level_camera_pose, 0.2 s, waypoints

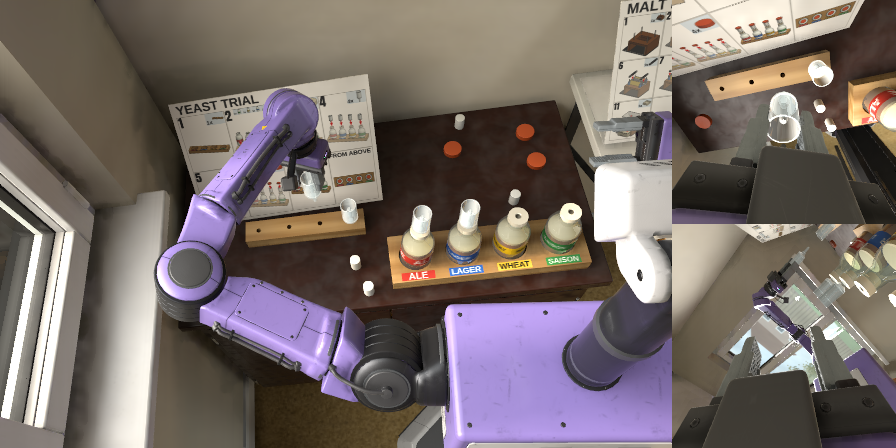R 378 918 620, -100 0 0, 0 82 -57, 57. L -159 977 618, 0 100 1, 94 0 -33, 33. Base. Camera 1193, -10 88 47, 99 11 0
R595729405400500500500582443057 L460744404500600501594500467033 B500500500

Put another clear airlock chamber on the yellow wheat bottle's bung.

R595730405 L468731406500600501590500456023
